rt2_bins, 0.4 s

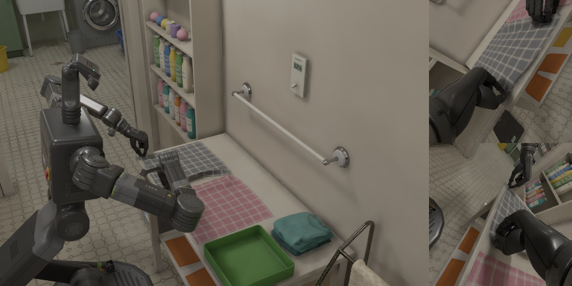R 370 5 756, 14 6 -99, 3 100 6, 16, tips 15 32 124, 21 62 125, 4 62 125, -12 63 122, -27 65 109. L 357 284 758, 8 -4 -100, -88 47 -9, 0, tips 15 -40 123, 17 -54 125, 6 -45 64, -10 -42 57, -22 -41 52. Base. Camera -90 -1461 1841, 37 78 -50, 90 -44 -2

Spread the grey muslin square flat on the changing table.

0 128 125 128 128 128 128 167 129 121 128 128 132 128 128 132 128 128 132 128 128 133 128 127 129 128 128 128 128 242 126 145 133 125 111 134 128 129 133 128 129 132 129 130 133 128 128 128
